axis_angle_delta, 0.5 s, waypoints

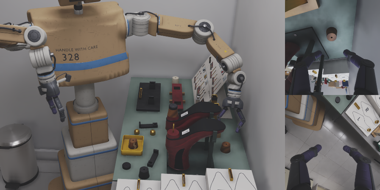R 386 -167 341, 7 13 -99, 96 26 10, 57, tips 0 -37 146, 0 36 147. L 415 581 119, 36 -25 -90, 55 84 -1, 57, tips 0 37 146, 0 -36 147. Base. Camera 1560 -250 1106, -81 29 -51, 33 94 1

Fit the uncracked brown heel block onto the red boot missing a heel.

right position: 0.0 0.0 0.0; rotation: 0.98 0.20 -0.01 0.1; gripper: 5.6; thumb: 0.0 0.0 0.0; index: 0.0 0.0 0.0
left position: 0.8 -0.5 -5.8; rotation: 0.55 -0.71 0.44 0.3; gripper: 5.7; thumb: 0.0 0.0 0.0; index: 0.0 -0.1 0.0
base: 0.0 0.0 0.0
